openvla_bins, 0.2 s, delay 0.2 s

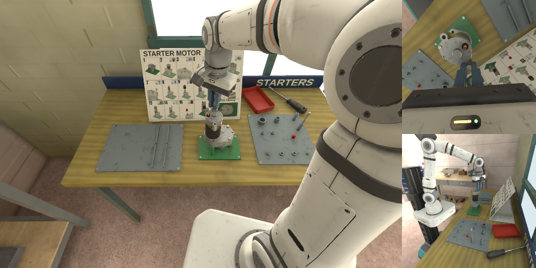R 43 -98 592, 0 61 79, -84 -43 33, 9. Camera 605, 0 -62 -79

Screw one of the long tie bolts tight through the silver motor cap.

128 128 128 128 143 147 0
